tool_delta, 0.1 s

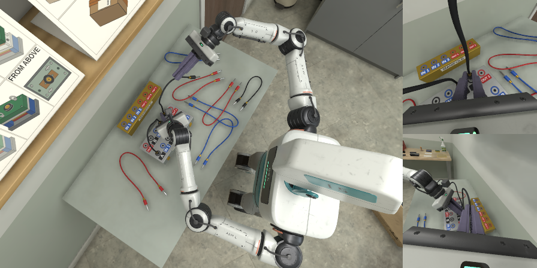R -98 774 414, -70 50 -51, -59 0 80, 4. L -177 970 320, -37 73 58, 84 0 55, 13. Base. Camera 1085, 0 97 22, 100 0 0

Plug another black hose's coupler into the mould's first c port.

R500500500500500500496 L495500505500500500488 B500500500
